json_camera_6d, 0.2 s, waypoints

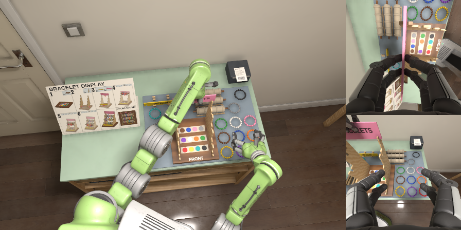R 312 95 1246, -10 -43 90, 99 -12 5, 78, tips 19 -47 147, 18 47 147, -18 47 146, -18 -47 147. L 96 -76 1313, -2 34 94, 12 93 -34, 0, tips 18 7 145, 18 -6 146, -18 -7 146, -18 7 146. Base. Camera 1474, 1 -42 -91
{"right": {"position": [0.312, 0.095, 1.246], "rotation": [-0.086, -0.896, -0.436, 0.992, -0.119, 0.048], "gripper": 0.078, "thumb": [0.019, -0.047, 0.147], "index": [0.018, 0.047, 0.147], "middle": [-0.018, 0.047, 0.146], "ring": [-0.018, -0.047, 0.147]}, "left": {"position": [0.096, -0.076, 1.313], "rotation": [0.992, -0.109, 0.059, 0.123, 0.933, -0.338], "gripper": 0.000, "thumb": [0.018, 0.007, 0.145], "index": [0.018, -0.006, 0.146], "middle": [-0.018, -0.007, 0.146], "ring": [-0.018, 0.007, 0.146]}, "base": [0.000, 0.000, 0.000]}

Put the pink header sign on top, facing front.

{"right": {"position": [0.312, 0.095, 1.246], "rotation": [-0.086, -0.896, -0.435, 0.992, -0.118, 0.049], "gripper": 0.079, "thumb": [0.019, -0.047, 0.147], "index": [0.018, 0.047, 0.147], "middle": [-0.018, 0.048, 0.146], "ring": [-0.018, -0.047, 0.147]}, "left": {"position": [0.096, -0.073, 1.318], "rotation": [0.992, -0.109, 0.059, 0.123, 0.933, -0.338], "gripper": 0.000, "thumb": [0.018, -0.013, 0.134], "index": [0.018, 0.023, 0.128], "middle": [-0.018, 0.023, 0.127], "ring": [-0.018, -0.024, 0.126]}, "base": [0.000, 0.000, 0.000]}
